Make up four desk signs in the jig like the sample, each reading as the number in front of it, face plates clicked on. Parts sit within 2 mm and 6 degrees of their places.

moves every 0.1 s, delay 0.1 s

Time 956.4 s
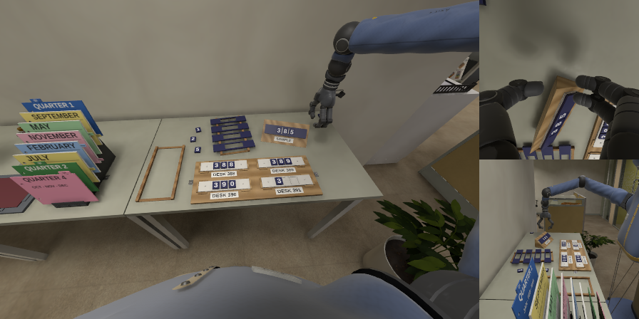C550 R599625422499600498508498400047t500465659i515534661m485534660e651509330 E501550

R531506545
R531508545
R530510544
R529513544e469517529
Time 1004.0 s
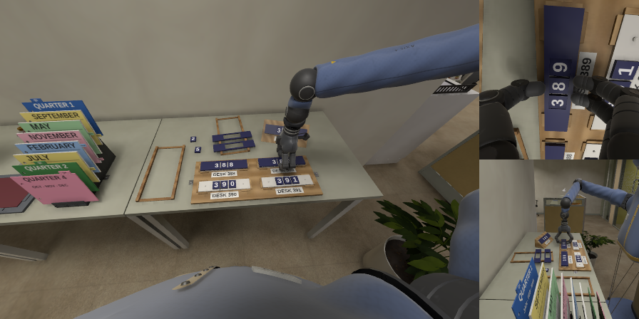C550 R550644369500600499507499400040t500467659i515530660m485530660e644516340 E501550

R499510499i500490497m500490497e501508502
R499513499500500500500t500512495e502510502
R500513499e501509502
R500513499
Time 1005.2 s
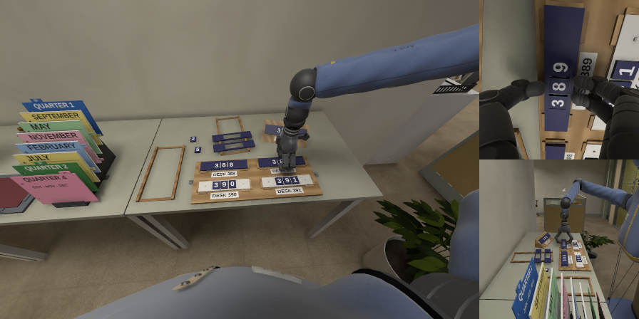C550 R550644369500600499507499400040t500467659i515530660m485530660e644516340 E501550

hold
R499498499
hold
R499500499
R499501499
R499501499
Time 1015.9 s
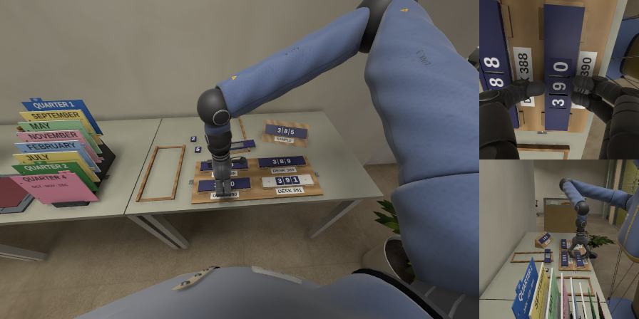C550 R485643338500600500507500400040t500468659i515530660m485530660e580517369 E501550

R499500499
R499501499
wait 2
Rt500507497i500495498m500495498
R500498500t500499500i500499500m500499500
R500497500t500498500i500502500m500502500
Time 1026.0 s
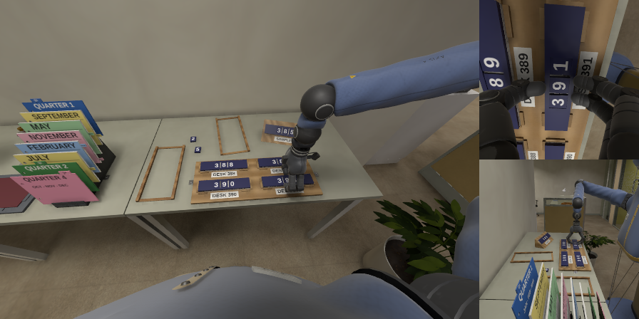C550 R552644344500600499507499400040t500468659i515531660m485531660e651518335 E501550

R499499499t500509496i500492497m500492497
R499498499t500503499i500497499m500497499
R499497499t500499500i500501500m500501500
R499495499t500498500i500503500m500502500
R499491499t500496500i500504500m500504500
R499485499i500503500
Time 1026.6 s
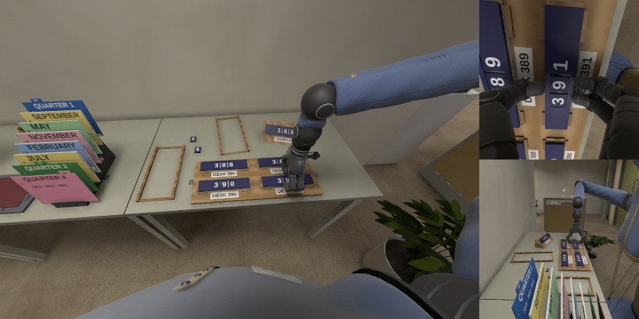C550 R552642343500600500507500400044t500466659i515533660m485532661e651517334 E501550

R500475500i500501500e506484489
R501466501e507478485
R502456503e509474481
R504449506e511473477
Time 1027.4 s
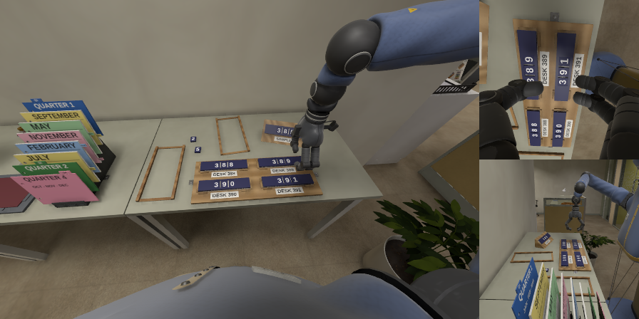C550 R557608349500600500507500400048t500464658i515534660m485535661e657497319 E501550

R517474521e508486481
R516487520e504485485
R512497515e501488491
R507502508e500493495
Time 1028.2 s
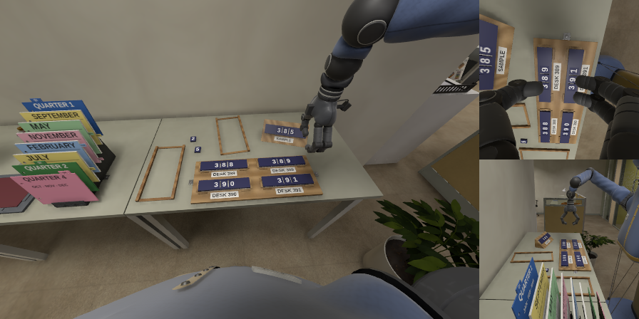C550 R565602358500600499507499400048t500464658i515534660m485535661e658489312 E501550

hold
hold
hold
hold
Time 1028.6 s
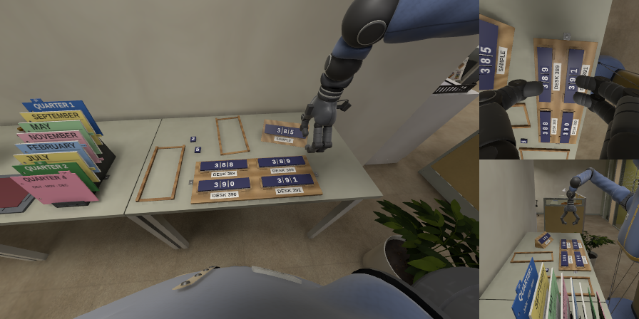C550 R565602358500600499507499400048t500464658i515534660m485535661e658490312 E501550

hold
hold
hold
hold
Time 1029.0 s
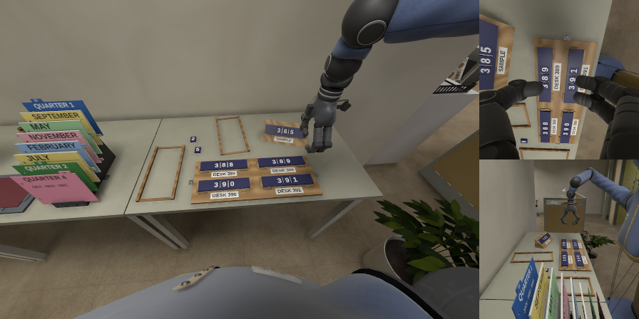C550 R565602358500600499507499400048t500464658i515534660m485535661e658490312 E501550

done
